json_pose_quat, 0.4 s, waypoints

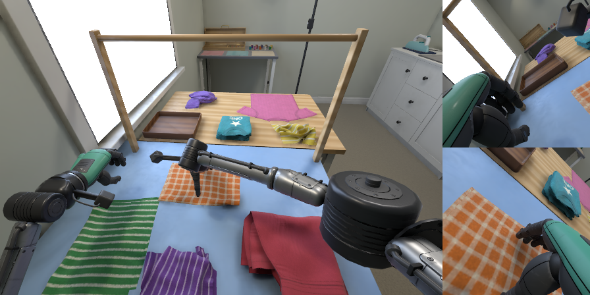R 610 130 803, 2 0 -100, 100 2 2, 96, tips 15 -10 124, 21 104 125, 4 104 126, -13 105 122, -27 102 104. L 528 342 904, 56 3 -83, -82 -2 -56, 26, tips 15 -26 124, 21 -68 125, 4 -67 125, -12 -68 121, -28 -70 109. Base. Head 6 29. Camera 157 9 1286, 79 9 -60, 10 -100 -2
{"right": {"position": [0.610, 0.130, 0.803], "rotation": [0.007, 0.701, 0.713, 0.006], "gripper": 0.096, "thumb": [0.015, -0.010, 0.124], "index": [0.021, 0.104, 0.125], "middle": [0.004, 0.104, 0.126], "ring": [-0.013, 0.105, 0.122], "little": [-0.027, 0.102, 0.104]}, "left": {"position": [0.528, 0.342, 0.904], "rotation": [0.217, -0.686, 0.664, -0.201], "gripper": 0.026, "thumb": [0.015, -0.026, 0.124], "index": [0.021, -0.068, 0.125], "middle": [0.004, -0.067, 0.125], "ring": [-0.012, -0.068, 0.121], "little": [-0.028, -0.070, 0.109]}, "base": [0.000, 0.000, 0.000], "head": [0.100, 0.498]}

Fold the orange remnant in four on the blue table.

{"right": {"position": [0.611, 0.130, 0.795], "thumb": [0.015, -0.011, 0.123], "ring": [-0.013, 0.104, 0.122], "little": [-0.028, 0.103, 0.103]}, "left": {"gripper": 0.027, "index": [0.021, -0.068, 0.126], "middle": [0.004, -0.068, 0.125]}}
